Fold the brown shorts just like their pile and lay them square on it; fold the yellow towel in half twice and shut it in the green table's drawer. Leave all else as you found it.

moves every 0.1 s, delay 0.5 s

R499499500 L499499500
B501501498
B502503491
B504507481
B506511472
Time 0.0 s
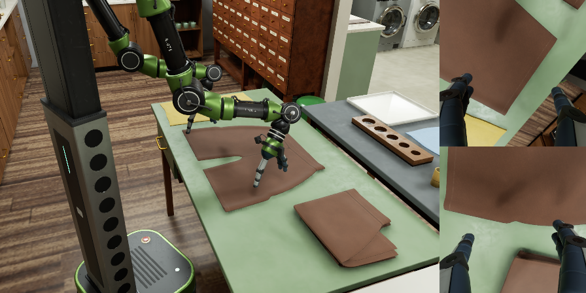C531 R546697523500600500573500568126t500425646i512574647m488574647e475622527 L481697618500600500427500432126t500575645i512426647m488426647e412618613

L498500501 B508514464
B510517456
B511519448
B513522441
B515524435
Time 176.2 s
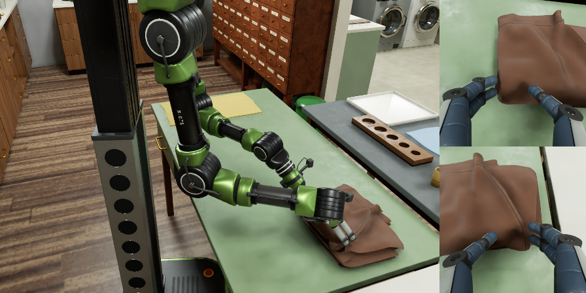C531 R590700453550585516535497406051t500465646i512533647m488533647e486647455 L573700495551583524537504407051t500535646i512467646m488466647e478647560

R499506500 L499507501
R499506500 L499506501
R499506500 L500506501
R500506500 L499507502
R500505500 L499506502
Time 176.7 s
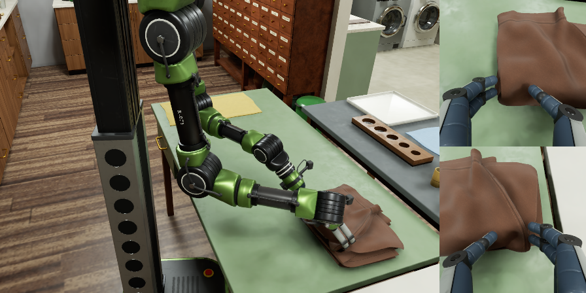C531 R590702453550585516535497406051t500465646i512533647m488533647e487647455 L573702496551583524537504407051t500535646i512467646m488466647e478647560

R500504500 L499505502
R499503500
R499502500 L499503502t500499500
R499502500 L499503502
R500502500t500501499 L500503502
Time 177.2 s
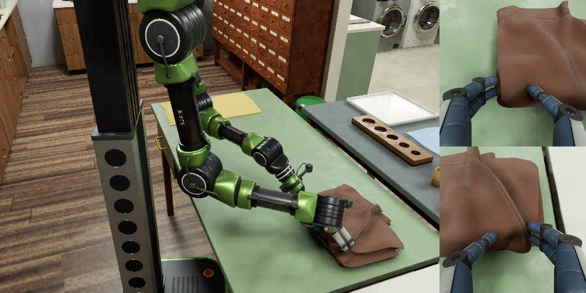C531 R590705453550585516535497406051t500465646i512533647m488533647e487647455 L573705496551583524537504407051t500535646i512467646m488466647e478647560

R500502500
L500501501
R500501498 L499501502
R501500496 L498501505t500499499
R501500494 L497500507
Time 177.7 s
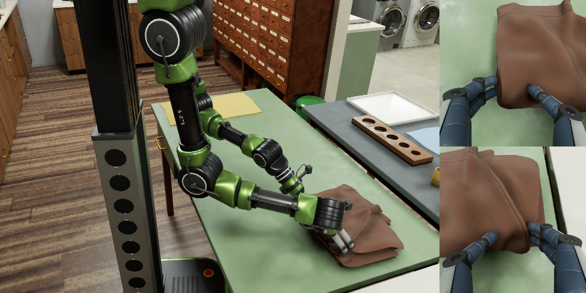C531 R590707452550585516535497406051t500465646i512533647m488533647e487647455 L573707496551583524537504407051t500535646i512467646m488466647e478647560

R501500494 L497500507
R501500494 L497500507t500498500
R502500494t500502500 L497500507
R502499493 L497500508t500497500
R501499494t500502501 L497499507t500497500
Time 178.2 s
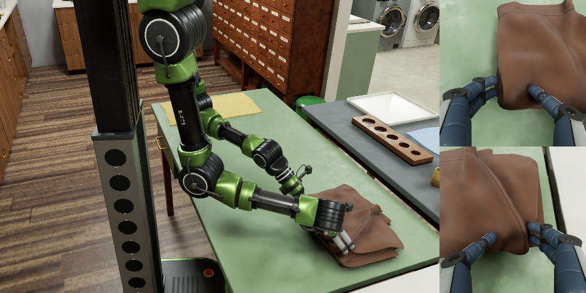C531 R591707451550585516535497406052t500465645i512533647m488533647e488647454 L573707497551583524537504407052t500535645i512467646m488466647e478647561

R501499494 L497500507
R501499494 L497500507t500497500
R502499494 L497500508
R502499494 L497499507t500497500
R502499494 L497499507t500497500
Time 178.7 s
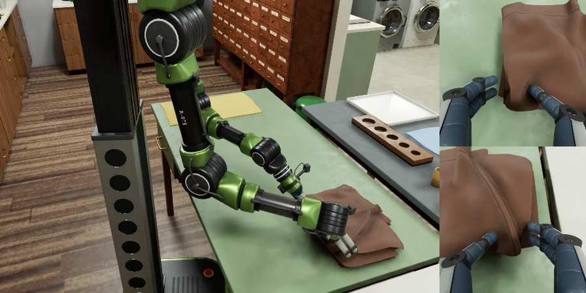C531 R592707448550585516535497406051t500466645i512533647m488533647e490646453 L573707500551583524537504407052t500535645i512467646m488466647e476647563

R501499494t500500499 L497499507
R501499494 L497500508t500497500
R501499494t500499499 L497500508
R502499494 L497500508
R502499494 L497499507
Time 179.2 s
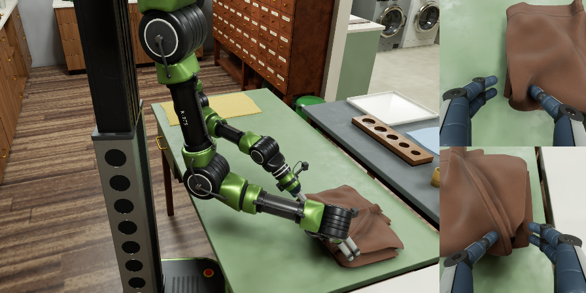C531 R593707445550585516535497406050t500466646i512533647m488533647e492646452 L572707503551583524537504407051t500535646i512467646m488466647e474648564

R501499494 L497499507
R501499494 L497500507
R500499496 L497500506t500497499
R500499498t500501501
Lt500496499
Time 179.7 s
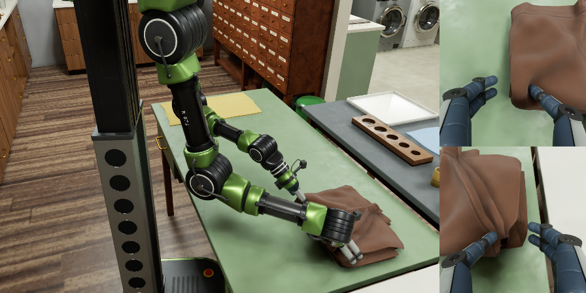C531 R594707443550585516535497406051t500465645i512533647m488533647e493646451 L571707505551583524537504407051t500535646i512467646m488466647e473648566

L499500502
Rt500503500 Lt500495499
Ri500501500
R499497500 L499497500
R499493500t500504499 L499494498t500497500
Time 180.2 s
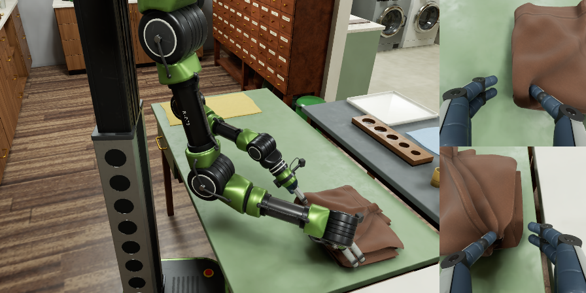C531 R594707440550585516535497406053t500464646i512533647m488533647e495645450 L570707507551583524537503407053t500536646i512467646m488466647e471648567

R498487500500500499500 L499488497t500496500
R498482500t500504499 L499482497
R497478500501500497500 L497478498501500498500
R496477500502500495500 L495476499501500497500
R496477500502500494500t500499500 L494476499501500496500t500501500
R496476500502500494500 L495476499501500497500
R497476500502500494500t500498500 L495476500501500497500
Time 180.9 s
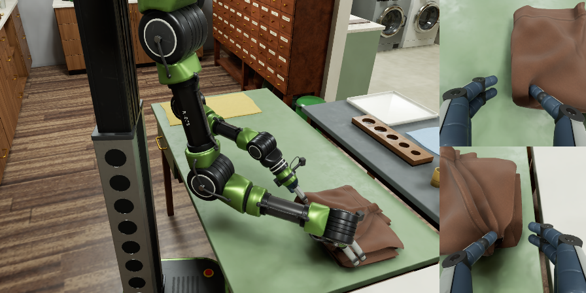C531 R594705440551585516535497406052t500465646i512534647m488533647e494645450 L570705506551583524537504407052t500535645i512467646m488466647e471648567

R497476500503500494500 L496476501502500497500
R499476501503500494500 L497477502502500496500t500501500
R499476501502500495500 L497477503502500496500
R499476502502500495500 L497477504501500496500
R499476503502500495500 L497478505501500496500
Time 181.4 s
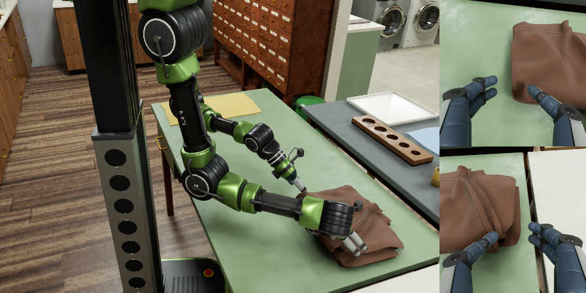C531 R593695440556581518535497406050t500466645i512534647m488533647e491646451 L569695505554580525537503407050t500534645i512467646m488466647e470648568

R500476504502500495500 L497478506501500496500
R501476504502500495500 L497479507502500496500
R501479504502500495500 L497481507
R501483503501500496500 L498485505501499498500
R500489502 L498490503
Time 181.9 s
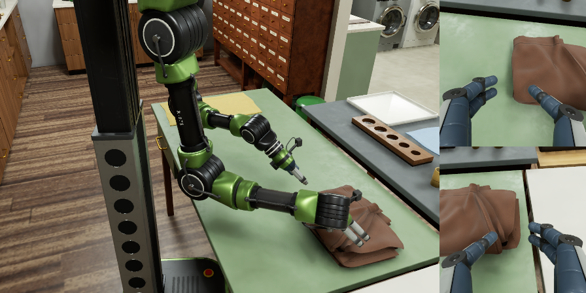C531 R593684440563574521535497406051t500466645i512534647m488533647e488647452 L568684507559576527537503407051t500534645i512467646m488466647e468648570

hold
L499498501500500499500
hold
R499499501
hold
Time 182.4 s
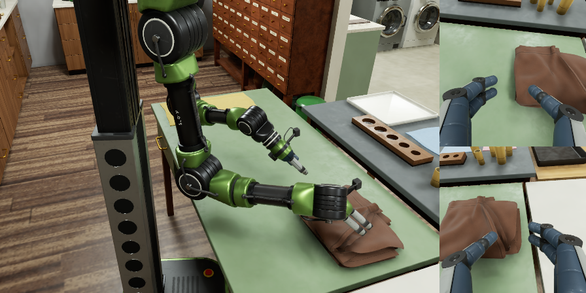C531 R594675441568570523534497406051t500466645i512534647m488533647e487647452 L567677509562574528538504408051t500535645i512467646m488466647e467648571

R501501505
R504503510500499502500
R508507517500499504500 L499499501
R512509523499499506500
R514512528498499508500
R514514531498499509500
